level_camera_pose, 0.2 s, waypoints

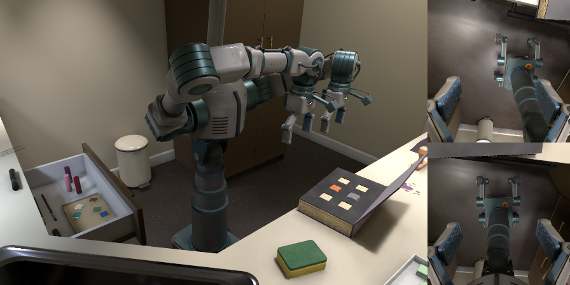R 240 411 833, 0 100 0, -70 0 -71, 96. L 396 449 982, -1 100 0, -70 0 -72, 96. Base. Camera 743, 0 46 89, 100 0 0
R560603458500600500430500429096 L599612495499600500430500428096 B500500500

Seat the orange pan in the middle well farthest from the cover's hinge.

done
